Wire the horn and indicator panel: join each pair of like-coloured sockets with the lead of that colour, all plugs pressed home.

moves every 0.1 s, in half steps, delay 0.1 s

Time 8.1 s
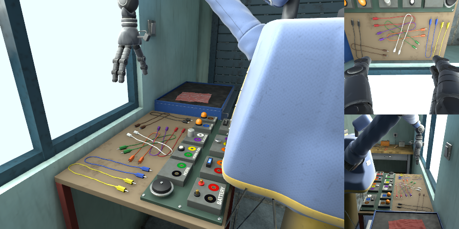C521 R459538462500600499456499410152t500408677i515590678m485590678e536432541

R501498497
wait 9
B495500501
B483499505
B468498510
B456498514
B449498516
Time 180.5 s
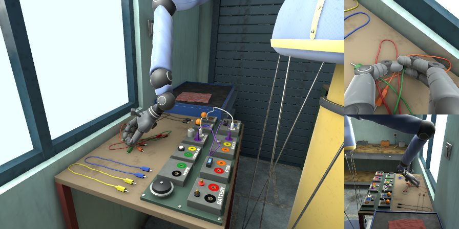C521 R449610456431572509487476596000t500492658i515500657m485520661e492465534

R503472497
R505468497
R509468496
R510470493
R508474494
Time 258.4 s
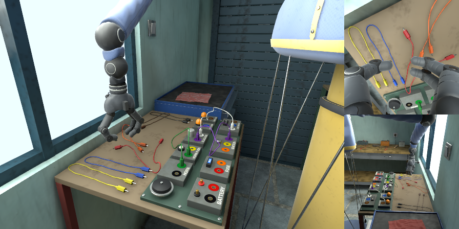C521 R454592425500600500574500567041t500468659i515530660m485531660e479446512

hold
hold
hold
hold
hold
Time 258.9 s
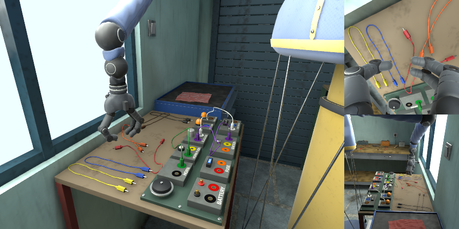C521 R454592425500600500574500567041t500468659i515530660m485531660e479446512

hold
hold
hold
hold
R502486499t500505500i500498500m500498500
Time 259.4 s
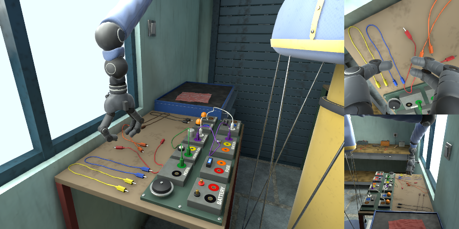C521 R454592425500600500574500567041t500468659i515530660m485531660e479446512

R506472504502502499500t500507500i500489500m500489500e500482504
R521460517511510495500m500489500e496470495
R537458532522522490500i500495500m500495500
R547474540532532488500t500502500i500497500m500496500
R551496545541538488500e479504426
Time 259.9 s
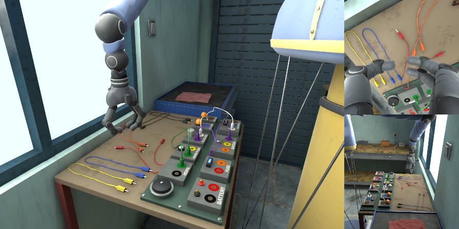C521 R459584430505599510581490558025t500474659i515521660m485522660e477440508

R554514545548540489500t500503500e472492387
R554524545550540494500t500500499e471486366
R554532545551538501500t500503498i500497499m500497499e477500361
R555538547550534503500t500503500i500499500m500500501e486522365
R554546545547530507500t500503499i500498499m500498499e494534364
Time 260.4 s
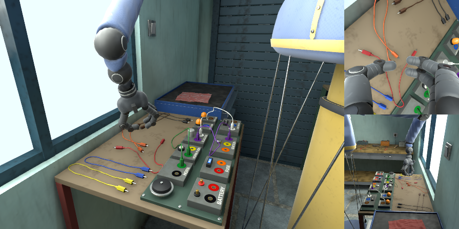C521 R474590444520587546594470515019t500477658i515519660m485518660e471439477

R554558545544526510500t500501501i500501500m500501500e503566388
R545560536533516509500e510580431
R539560526518508505500e511572462
R525540515
R513518505
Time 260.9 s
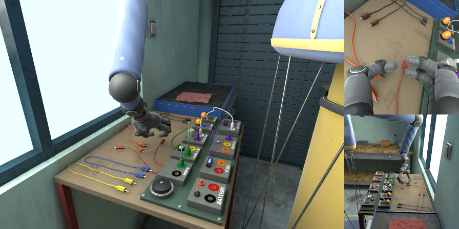C521 R486606455525572565596475491018t500479658i515519660m485519660e473455461

R504504500
hold
hold
R502498499
hold
hold
